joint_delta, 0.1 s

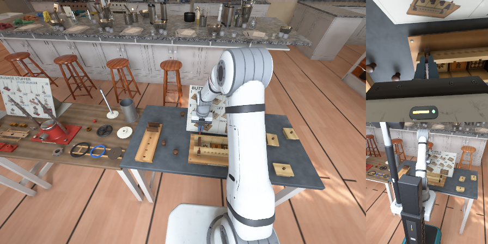R joints -11 35 106 0 38 13, 571 102 915, 0 0 -100, -3 -100 0, 5. Torso joints 531. Base. Camera 4 157 1563, 69 6 -72, 8 -100 0

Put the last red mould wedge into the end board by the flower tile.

R500504500500496500495 B500500500
